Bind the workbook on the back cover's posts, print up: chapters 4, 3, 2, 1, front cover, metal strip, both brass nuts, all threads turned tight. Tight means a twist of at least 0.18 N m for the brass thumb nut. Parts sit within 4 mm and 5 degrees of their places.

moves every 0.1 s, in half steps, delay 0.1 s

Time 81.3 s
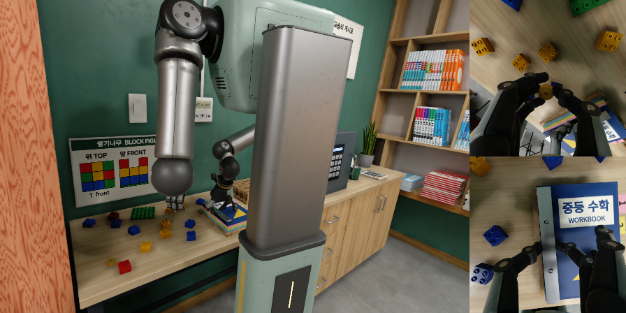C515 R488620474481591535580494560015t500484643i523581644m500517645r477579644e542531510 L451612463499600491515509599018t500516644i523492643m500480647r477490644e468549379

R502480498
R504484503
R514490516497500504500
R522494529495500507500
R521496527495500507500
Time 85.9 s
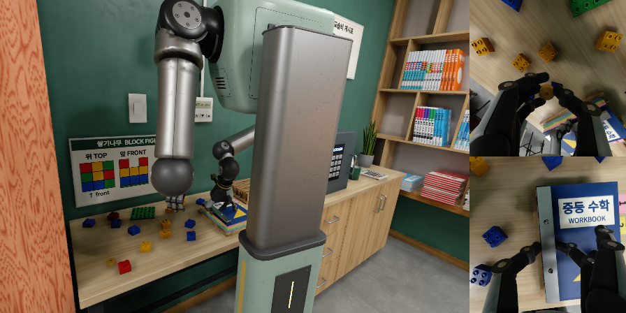C515 R488620475481591536580493559020t500481643i523581644m500519645r477581644e543532510 L451612463499600492515509599018t500517644i523493643m500482646r477491643e468549379

R504490499t500499500m500504501
R504478501498504502500
R509474507487520504500t500499500i500505497r500505498
R516476516477538507500t500497501i500512493r500514493 L504498499
R523484527466554510500t500496502i500516489r500514492 L522498503
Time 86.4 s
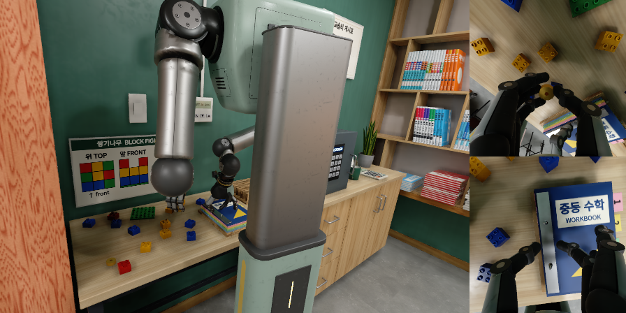C515 R489617475482592533584497554025t500480643i523582644m500522646r477581643e547533510 L451612463499600492515509599018t500517644i523493643m500482646r477491643e468549379

R528494532460564511500i500514490r500513491 L548498506500502500500e468500500
R530496534456570512500t500497501i500508493m500501501r500510492 L579498511500504500500e445500507
R530496532456570512500i500507494r500508494 L603496512500506500500e434504523
R530496534456570512500i500507494r500505496 L615496512500506500500t500488496m500517494r500501500e439508546
R530498534456570512500i500505495 L615498512500506500500t500486495m500518493r500502500e455512565
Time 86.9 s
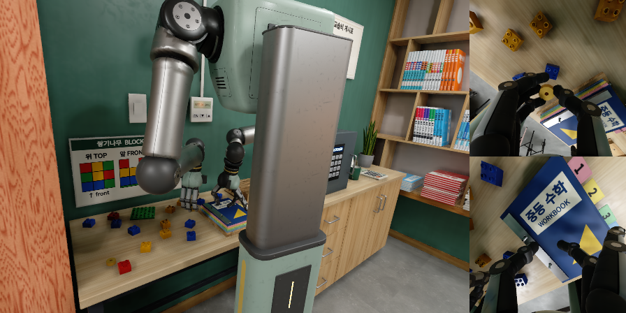C515 R496615483485599507599515494030t500476645i523597634m500523647r477600631e570531518 L467612465498600492518509598018t500517644i523493643m500482646r477491643e458549381

R530500534456568512500 L601498512e475512567
R530502532458568512500i500502498r500502498 L581498511500504498500e492510559
R530504532456570512500 L563498509t500488495e503508549
R530508530458568512500 L544500504500502498500t500492497i500498501m500516494r500500499e505506535
R526512528464558511500 L524500501t500494498i500496501m500514495r500499500e505502521
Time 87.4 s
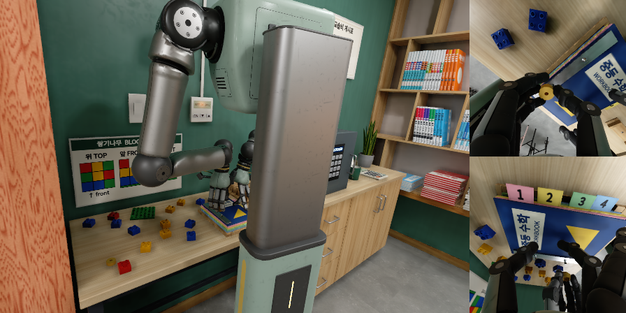C515 R504615492470593480571508430031t500475645i523603629m500524647r477600632e597527517 L492612469498600492521509597018t500517644i523493643m500482646r477491644e450552397

R521514521471546508500
R511514512483526504500 Lt500493497
R504516503494512501500
R500512498 Lt500489496i500502500m500515495r500502500
Lt500488496
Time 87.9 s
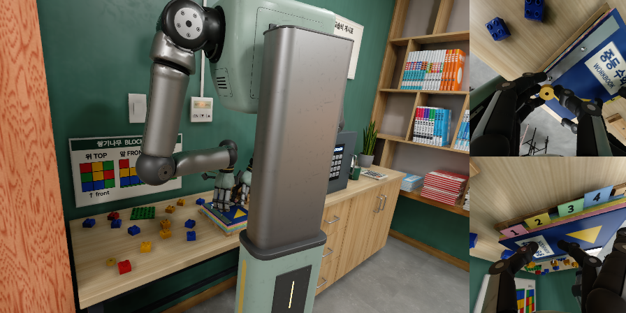C515 R508619498456586474541493409031t500475645i523603629m500524647r477600631e608526512 L495612469498600492522508597018t500518645i523489644m500482646r477490644e451552400

R501502496 Lm500516495
hold
Rt500499501 Lt500491497m500515494
L494500499t500492497i500499500m500515494r500501499
Rt500498501 L490504501t500492498m500514495r500501500
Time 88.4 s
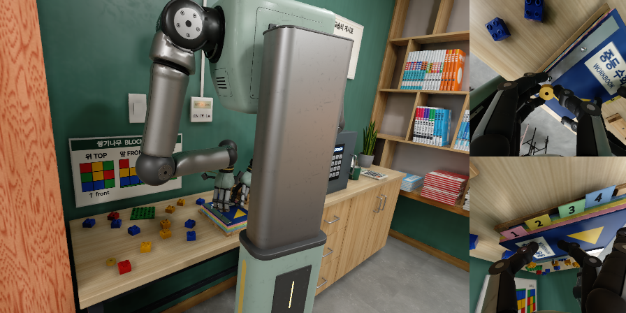C515 R508620498455586474540493409030t500476644i523603629m500524647r477600631e608526511 L495612469498600492522508597018t500517645i523491644m500482647r477490645e451552400

L490510503t500493498
L492514503m500513495
Rr500503497 L494512501m500512496r500499500
Rt500497501 Li500499500
hold
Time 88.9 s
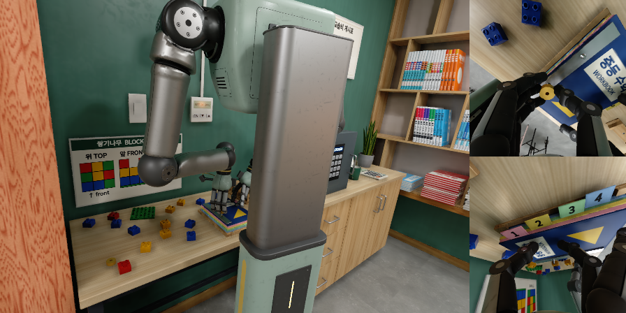C515 R508619498455586474540493409030t500476645i523603629m500524647r477600631e608526511 L493615470498600492522509597019t500518645i523490644m500482646r477490645e453552398

Lt500493498i500499501m500511496
Rr500504497 Lr500501500
Rt500497501 Lt500493497
Rr500502498 L498500498
hold
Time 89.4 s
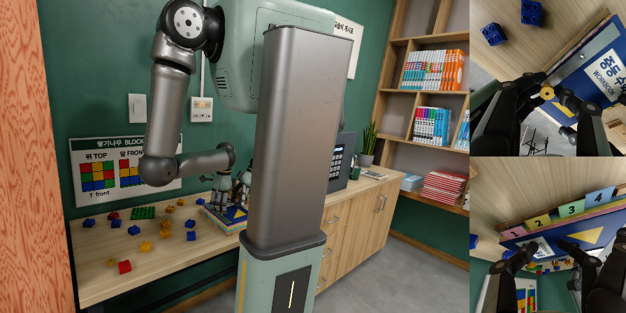C515 R508619498455586474540493409030t500476645i523603629m500524647r477603629e608526511 L493615470498600492522508597018t500518645i523489645m500482646r477490645e453552398

L499502496
Rt500496501 L498504498
L500506498t500492497m500512496e501502506
L500508498t500491497i500501499r500502499e503502506
L500510498
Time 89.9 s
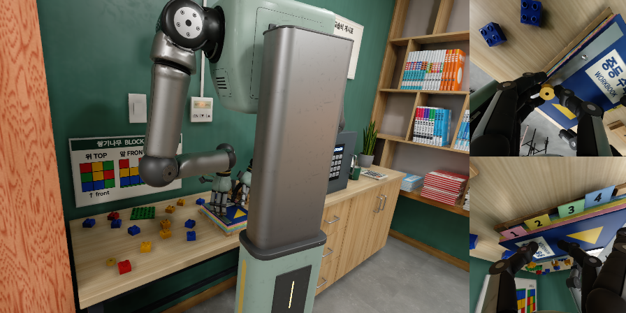C515 R508619497455586474540493409031t500475645i523603629m500524647r477603629e609526511 L493616470498600492522508597018t500518645i523489645m500482646r477490645e453552398

L500508498
L500508498
Lm500512496
R500498498500500500500 L500498498t500491497i500501500m500513495r500503499
Lt500490497m500514495
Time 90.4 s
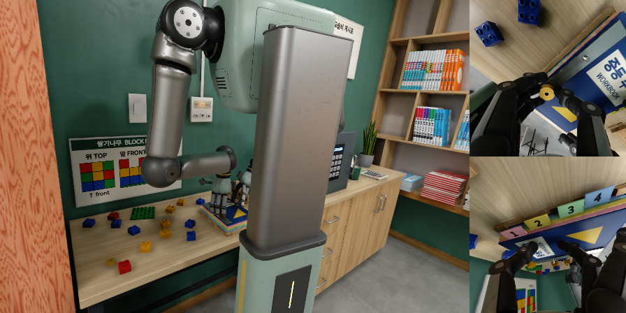C515 R508619497455586474540493409031t500475645i523603629m500524647r477603629e609526511 L493618470498600492522508597018t500518645i523490644m500482647r477490645e455552398

R498500498
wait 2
Rt500499500
L498500498500502500500t500493498i500499501m500513496r500502499
L500500498500516500500m500512496
R500502498t500500501 L502500500500536500500
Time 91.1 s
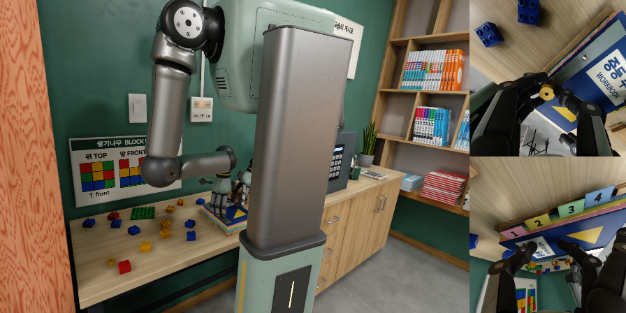C515 R508619498455586474540494409033t500473645i523603629m500524647r477603629e609526511 L493618470498600492524508597018t500518645i523491645m500482647r477490645e455552398

R500504498t500501500 L502500502500568500500t500494498
R500506498 L504500503500598500500i500499500
R501506496 L504500503500614498500t500493498
L504500503500616498500t500492497i500500499
L504500501500616498500t500491497i500501499m500513495r500503499
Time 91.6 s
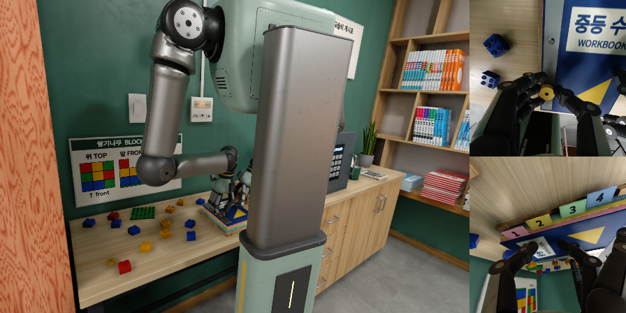C515 R508620498455585475540494409031t500475645i523603629m500524647r477603629e609526511 L494618471493600496586509550018t500518645i523489645m500482647r477490645e452552399

L504500499500616498500
L504500499500616498500t500490497i500501500
L503500496502616498500
L503500496502614498500i500501500
L501500496500614500500m500512496
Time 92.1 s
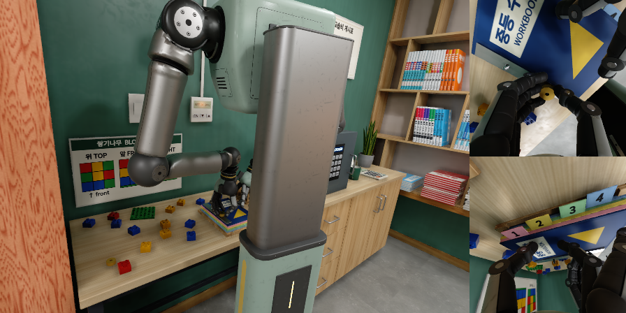C515 R508620498455585475540494409031t500475645i523603629m500524647r477603629e609526511 L495618471493600505584508446017t500518645i523491645m500483646r477490644e448551395

L501500496500616500500
L499500496500614498500
L497500495500614498500t500491496i500499500m500511496r500501499
L496500497500616500500t500491497
L494500497500616500500m500510497e530506500
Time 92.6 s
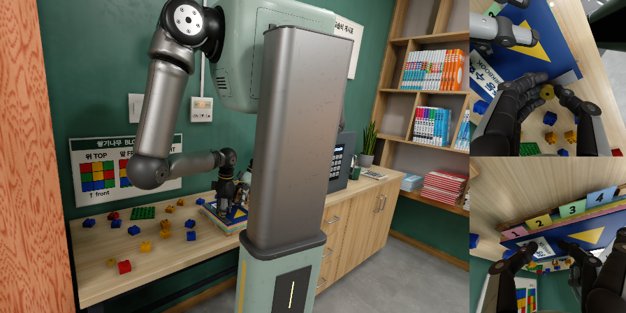C515 R508620498455586475540494409031t500475645i523603629m500524647r477603629e609526511 L496618469501600508490508401018t500518645i523491644m500483646r477491644e450550389

L494500499500616498500t500489496i500501500m500511496
L492500499500614498500t500487496m500512496r500502500
L492500501500614500500
Rt500500501 L492500503500610500500
L491502505500608500500t500490496m500511496e566506521
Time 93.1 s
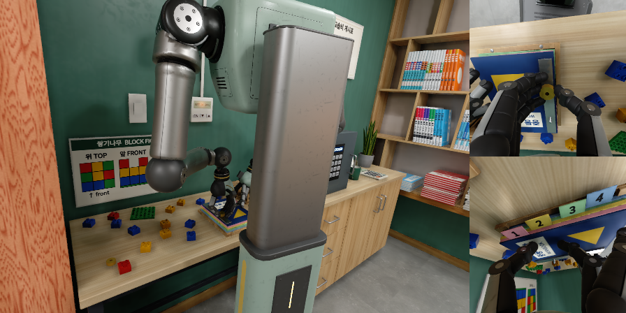C515 R508620498455586475540494409031t500474645i523603629m500524647r477603629e609526511 L495618467507600503407508463017t500518645i523491644m500483647r477490645e461552390

L493502505500606500500t500492497i500499500m500510496r500501499e563500511
L493500507500604500500t500493498m500510497e554498507
L495500507500604500500t500494498i500498500m500511496e539498509
L495500507500602500500t500493497i500499500m500513495r500502499e522500513
L495500507500606500500t500492497r500503499e509500511
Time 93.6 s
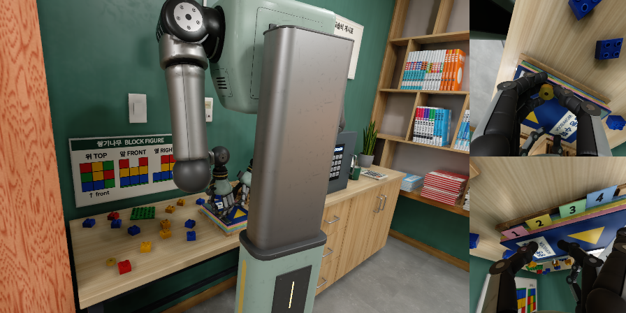C515 R508619498455586475540494409031t500475645i523603629m500524647r477603629e609526511 L493618468507600496419508558018t500517645i523490644m500482647r477489644e477552392

L497500508500612500500t500491497i500501500m500514495r500504499e498502514
L499500508500614500500t500490497i500502500m500515495e492504515
Rt500500499 L499500508500614500500e484506514
L499500506500614500500r500505498e480506513
L501500506500616500500t500492497m500512496e476506515
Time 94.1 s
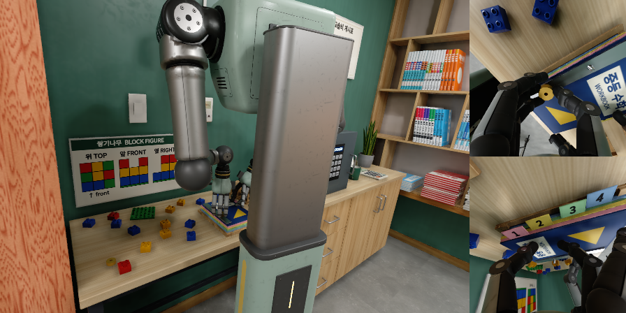C515 R508620498455585475540494409031t500475645i523603629m500524647r477603629e609526511 L493618470499600492511508599017t500516645i523492644m500482647r477489645e477552395

L501500506500616500500t500493497i500499500r500504498e472504514
Rt500500501 L501500504500614500500t500494498r500504499
L499500504500596500500m500513496r500503499e474504513
L498500502500554500500
L496500501r500503499
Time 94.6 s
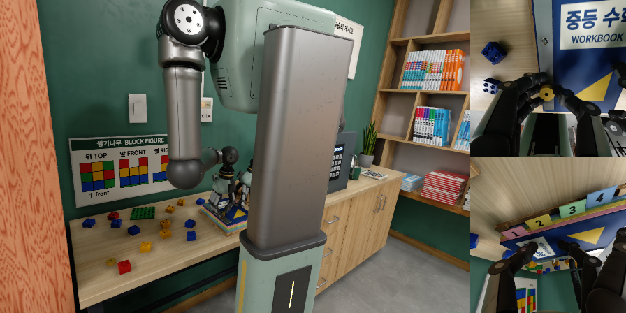C515 R508620498455585475540494409031t500475645i523603629m500524647r477603629e609526511 L494618471493600496589508545017t500517645i523491644m500483647r477490645e471553399

hold
hold
L496502501502480500500t500495498m500507498r500502499
L494500501502466500500t500499500m500501500r500501500
R501506496 L494500501500470500500t500501500m500499500r500499500
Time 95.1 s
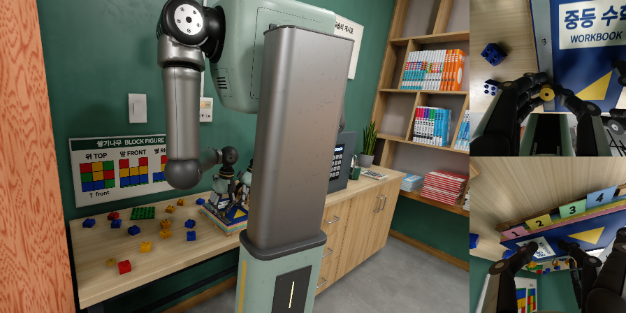C515 R508620498455585475540494409031t500475645i523603629m500524647r477603629e609526511 L494618471493600496586508550018t500518645i523491645m500483647r477489645e470553398

L496500501500474500500i500499500
L496500499502440500500t500501500i500498500m500499500r500499500
L494498497502400500500i500498500m500499500r500499500
L497498494502382498500t500504499i500495500m500496499r500497499
Rt500499501 L499498494504380499500t500507499i500489501m500492499r500492500
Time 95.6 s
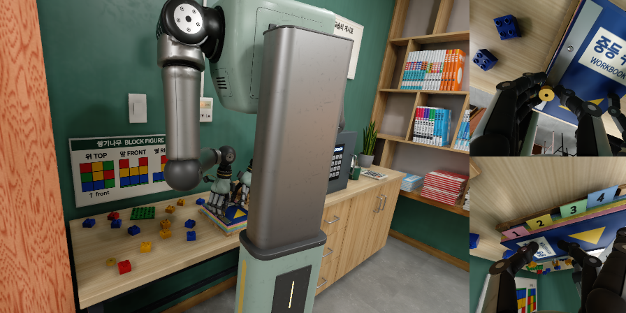C515 R508620498455585475540494409030t500476645i523603629m500524647r477603629e609526511 L493618470497600494545507589022t500520645i523489644m500480647r477484646e471553395

L499496494504380501500t500507500i500488502m500492500r500489501
L499498492502380502500i500490502m500494500
L499500492500380500500i500494501m500499500r500496501
Rt500498501 L501500490500382500500t500501500m500501500
L503498492500382502500i500498500m500502500
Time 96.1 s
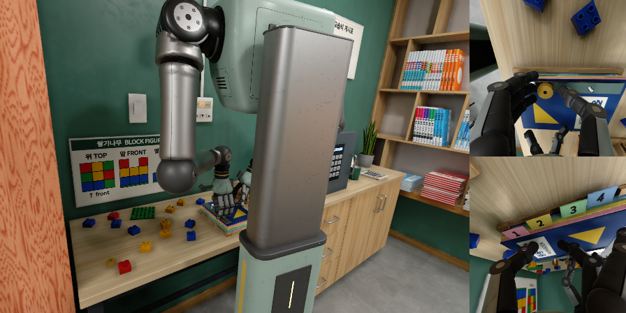C515 R508620498455585475540494409030t500476645i523603629m500524647r477603629e609526511 L493618469504600495438506578037t500527645i523476646m500473647r477474647e468551388

L505498493502382502500
L505500495502380500500
L505500495500382500500
L506498497500384500500
L506498499500382500500
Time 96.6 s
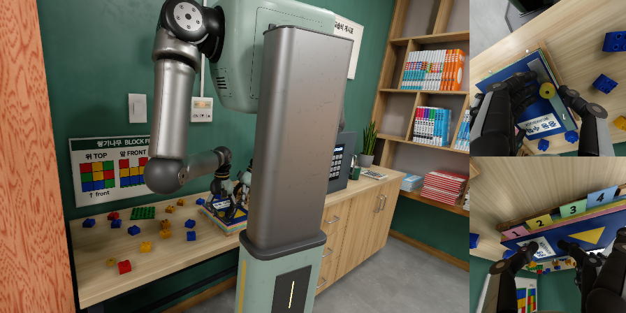C515 R508620498455585475540494409030t500475645i523603629m500524647r477603629e609526511 L494618468505600501402505479035t500527645i523475646m500474646r477475647e463550383

L504500499500382500500
Rt500498501 L504500501500382502500
L504500503500380502500
L503500505500382500500
Rt500497501 L503500505500382500500e490508543
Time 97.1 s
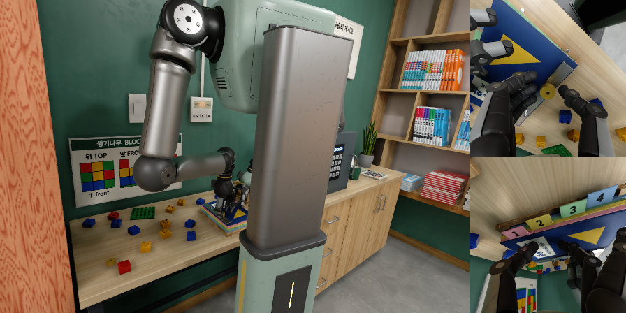C515 R508620498455585475540494409031t500475645i523603629m500524647r477603629e609526511 L496618469501600505476505403035t500527645i523475646m500474646r477475647e455550386

L501500504500382500500
Rt500497500 L499500504500382502500
L497498504498382502500
L495498505498386500500
L495500503500386500500
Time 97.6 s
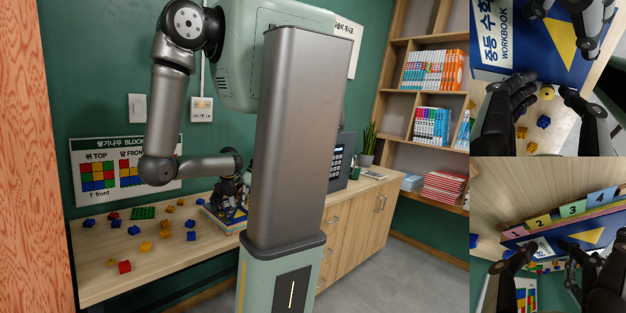C515 R508620498455585475540494409031t500475645i523603629m500524647r477603629e609526511 L495618471496600503577505436035t500527645i523475646m500474646r477475647e452552399

L496500501500388502500e493500533
L494500501498388502500e491500519
Rt500498501 L492500499498386502500e497500506
L492498497500384502500e502500498
L492498497500382500500e507500495
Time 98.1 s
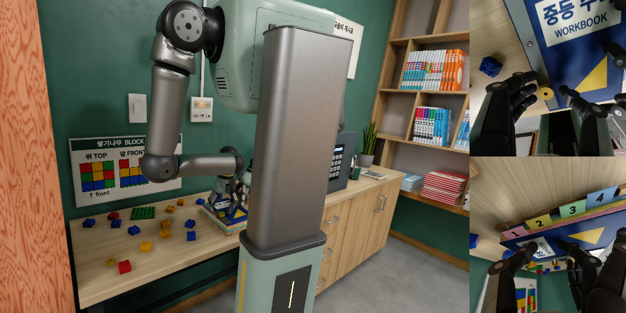C515 R508620498455585475540494409031t500475644i523603629m500524647r477603629e609526511 L494618471495600498593505537035t500527645i523475646m500474646r477475647e452553406

Rt500498502 L495500495500382500500e512502489
L497500495500382502500e512502489
L497500494500380502500
L497500492500382500500e514502490
L499500494500386500500e517502482
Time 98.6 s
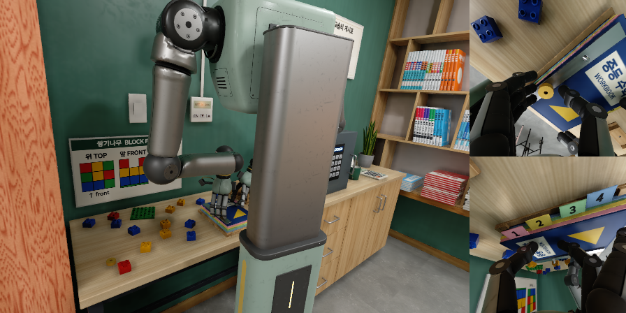C515 R508619498455585475540494409031t500475645i523603629m500524647r477603629e609526511 L493618470499600495507505600035t500527645i523475646m500474646r477475647e454553404

L499504494498424500500
L498508498500470500500
hold
L497506495
hold
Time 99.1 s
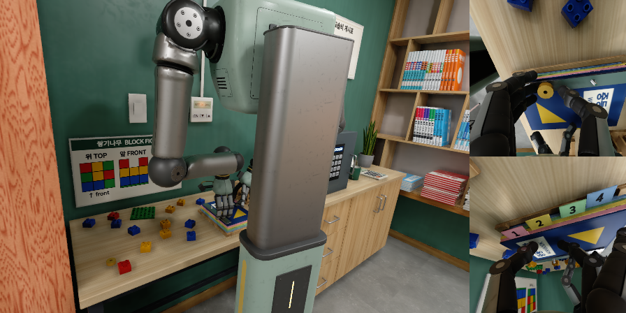C515 R508619498455585475540494409031t500475645i523603629m500524647r477603629e609526511 L493619470502600496461504592034t500526644i523475646m500474646r477475647e458553401

Lt500502501
Rt500497500
hold
Lt500501501i500501500m500501500r500501500
L497500495498504500500t500497501i500504500m500504500r500505500
Rt500498501 L495494495498508500500t500493501i500508500m500508500r500508500
L495492495498512500500t500490500i500510500m500510500r500510500
L498496498498514500500t500494500i500505500m500505500r500505500
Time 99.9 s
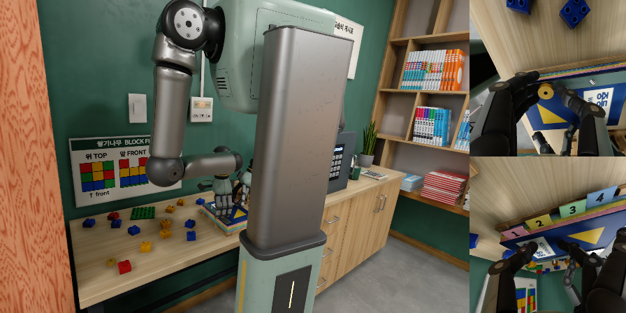C515 R508620498455585475540494409031t500475645i523603629m500524647r477603629e609526511 L492618469502600496465505593026t500522645i523480647m500479647r477480647e457553401

L500498500500516500500t500494500i500505500m500499500r500505500
L500498500500522500500t500493497i500503499m500505498r500503499
L500498502500554500500t500484493i500508497m500511496r500508497
L502498502500592498500t500478488i500510495m500516494r500511495
L504498503502612498500t500484492i500506498m500513496r500508497
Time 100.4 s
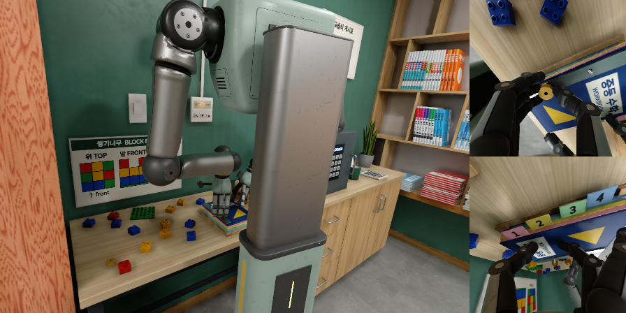C515 R508620498455585475540494409031t500475645i523603629m500524647r477603629e609526511 L492618470500600494499506600018t500516644i523489645m500481647r477486646e454553402

L504498501502618498500r500508497
L504498499500618498500t500483492i500501500m500514495r500509496
L504498499500620498500t500480490i500502499m500515495r500510496
L505498497502620498500
L503498496502618498500
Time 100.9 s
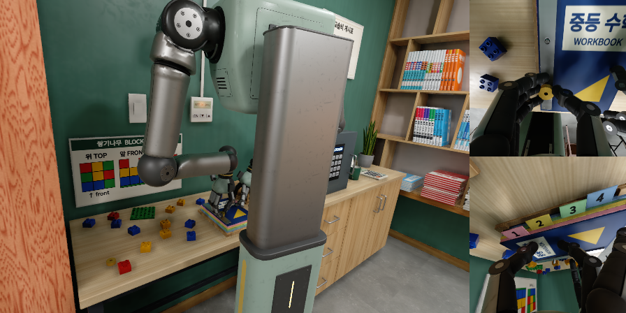C515 R508620498455585475540494409031t500475645i523603629m500524647r477603629e609526511 L494618471495600497589505545017t500515644i523494643m500481646r477487646e452552399

L501498494500620500500t500481491
L501498494500618500500
L499498494500618498500
Rt500497502 L499498494500618498500
L497498494500618498500
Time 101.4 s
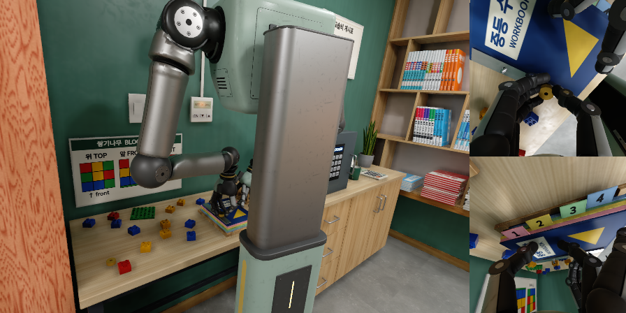C515 R508620498455585475540494409031t500475645i523603629m500524647r477603629e609526511 L496618470495600503579505439017t500516644i523494642m500482646r477487646e450551393

L495498493500618498500
L493498495500620498500
Rt500497501 L492498497500620498500
L490498499500618498500
L490498499502618500500t500481491i500499500m500514495r500508497
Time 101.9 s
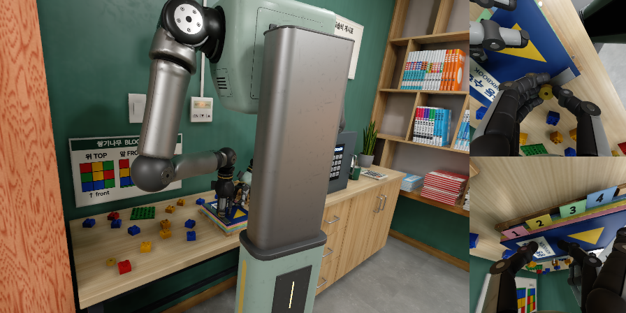C515 R508619498455585475540494409031t500475646i523603629m500524647r477603629e609526511 L496618468501600504480505402017t500516644i523494642m500481646r477487645e454550386

L490498501502618500500e536504505
Rt500497500 L490498503500618500500e551506513
L489498505500618500500e554506517
L491498507500618500500e553506523
L491498509500614500500e555504530
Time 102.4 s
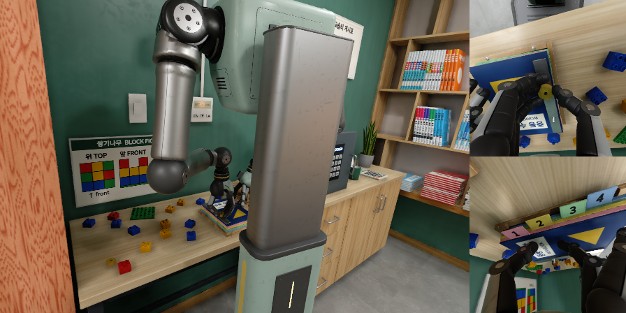C515 R508620498455585475540494409031t500475645i523603629m500524647r477603629e609526511 L494618467505600501403505476017t500515644i523494642m500481646r477487645e463551387

L493498509500610500500e552504533
L495498509500608500500i500501500m500517494e545502528
L497498508500608500500t500481491i500502500m500519494r500510497e530500516
L499498508500610500500e513500510
L499498508500610500500t500483492e503500508
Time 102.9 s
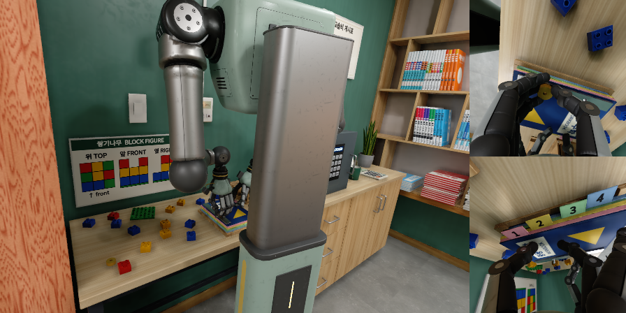C515 R508620498455585475540494409031t500475645i523603629m500524647r477603629e609526511 L492618468504600496430505571017t500514644i523495642m500480647r477487646e474552393

L499498506500614500500e497502510
R503506496 L501498506500616500500t500485493i500499500m500518494r500509496e490502511
L501498504502616500500t500486494i500498501r500508497e484504512
L501498504502620500500t500487494m500516494e482504512
L502498502500620500500i500498501m500516495r500507497e483504510
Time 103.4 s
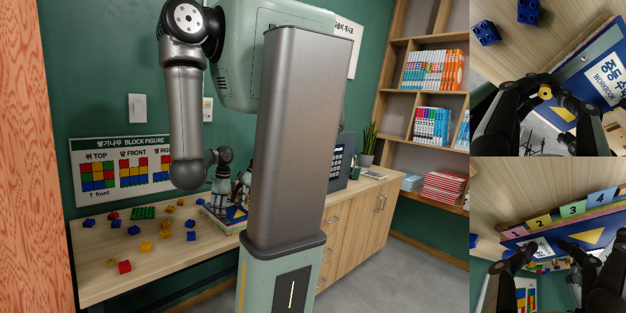C515 R508620498455585475540494409031t500475645i523603629m500524647r477603629e609526511 L493618470499600495530505595017t500514644i523494643m500480647r477487646e474552395

L502498502500620500500t500487494m500515495e482502512
L500498502500600500500
Rt500498502 L498498500500554500500e491502505
hold
Lt500485493r500506498
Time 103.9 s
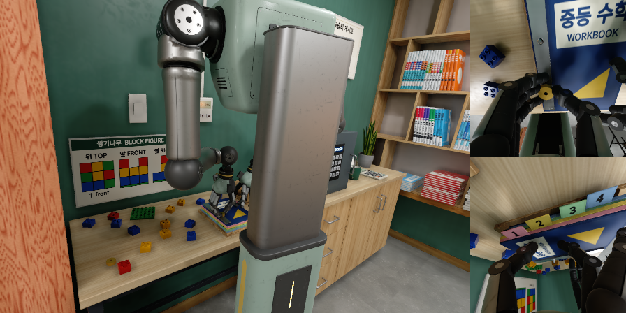C515 R508620498454585475540494409031t500475645i523603629m500524647r477603629e609526511 L494618471495600497590505543017t500516644i523493643m500481647r477488646e470553398

Rt500498501 L494498501
L498500498500500500500
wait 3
L498500498500500500500
hold
hold
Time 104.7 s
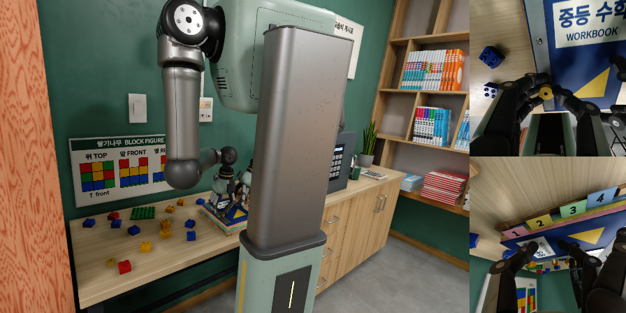C515 R508619498454585475540494409031t500475645i523603629m500524647r477603629e609526511 L494618471495600497590506543017t500515644i523493643m500481647r477488646e470553398

Rt500497500
L498498498500498500500t500487495m500512496r500505498
L496498499502482500500t500495498m500505499r500502499
L492498499502468500500t500501500m500499500r500499500
L492498499500470500500i500499500
L494498499500478500500i500498500r500499500
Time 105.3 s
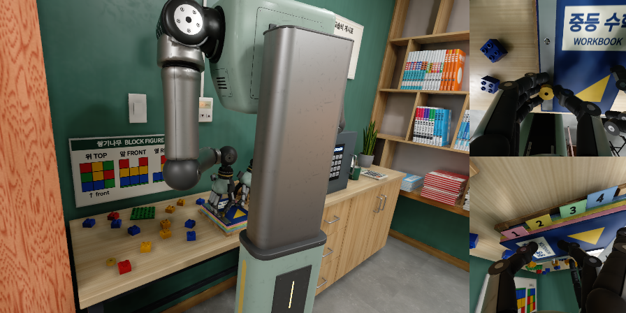C515 R508620498455585475540494409031t500475645i523603629m500524647r477603629e609526511 L494618471495600497583505556019t500518645i523493643m500481647r477487646e469553397

L494498499500448500500t500500499i500498500m500498500r500499500
Rt500498501 L494498497500406500500t500502499i500497500m500497500r500497500
L495498493502384500500t500506500i500490502m500494500r500492500
L497498492502384500500t500509500i500486502m500493500r500489500
L499498492500384500500t500507501i500487502m500495500
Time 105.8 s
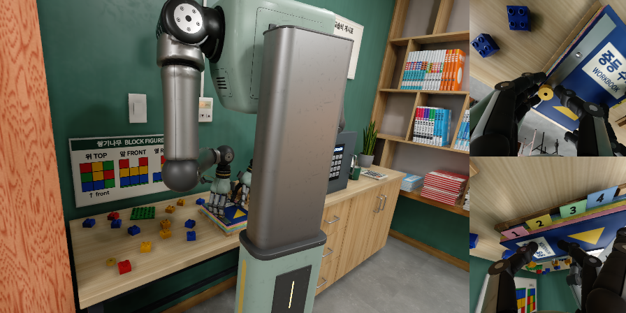C515 R508620498455585475540494409031t500475644i523603629m500524647r477603629e609526511 L492618470499600495524505597027t500521644i523486644m500476647r477480646e470552393

L499498492500384500500m500498500r500496501
L501500492500382500500i500495501m500501500r500499500
L501500492502384502500
Rt500498502 L503498492500382502500
L505498493500382500500
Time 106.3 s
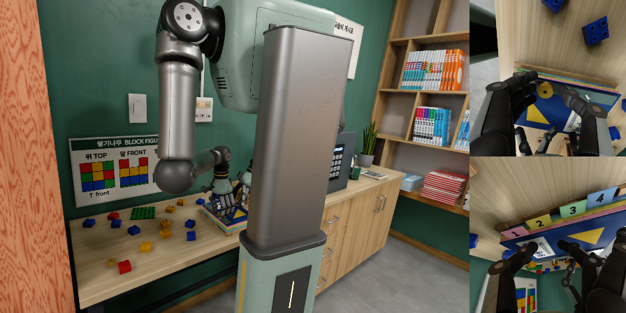C515 R508620498455585475540494409031t500475645i523603629m500524647r477603629e609526511 L492618468504600496424505565035t500526645i523475646m500474647r477474646e468551386

L505500495500382500500
L505500497502382502500
Rt500498501 L506498497500382502500
L506500499500380500500
L506500499500382500500
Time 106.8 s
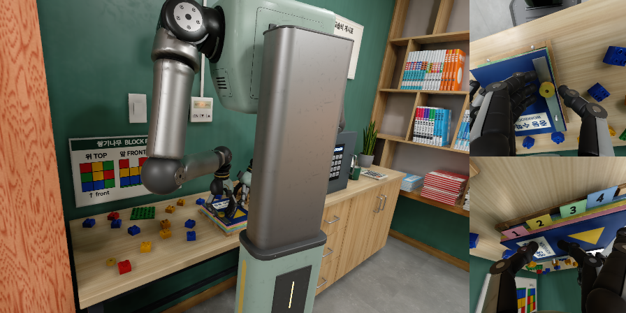C515 R508619498455585475540494409031t500475645i523603629m500524647r477603629e609526511 L494618468505600502409505460035t500526645i523475646m500474647r477474646e461550382

L504500501500382502500
L504498503500382502500
Rt500498500 L504500503500382500500
L504500503500382500500e486508543
Rt500497500 L501500504500382502500
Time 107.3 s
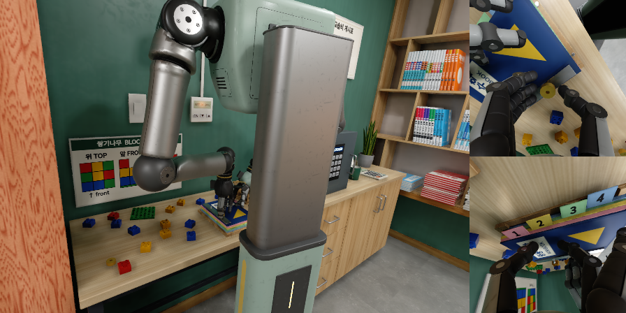C515 R508620498455585475540494409030t500475645i523603629m500524647r477603629e609526511 L495618469501600505496505400035t500526645i523475646m500474647r477474646e455551387

L499498504500382502500
L497498506500380500500
L497500504500382500500
L497500504498386502500
L494500503498388502500e493500539
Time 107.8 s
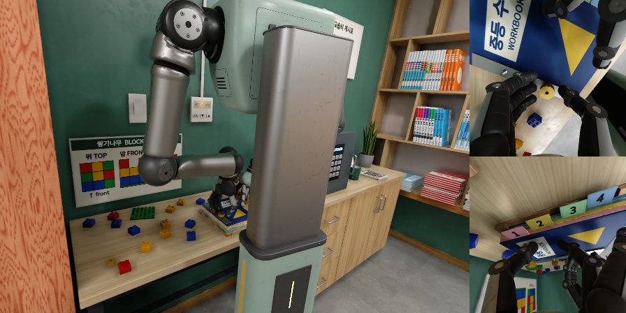C515 R508620498455585475540494409031t500475644i523603629m500524647r477603629e609526511 L495618470496600503587505452035t500526645i523475646m500474647r477474646e452552400

Rt500498501 L494498503500386502500e496498514
L494498499500386502500e500498502
L492500497500384500500e504500501
L495500495500382500500e506504497
L495500495500382502500e507502493
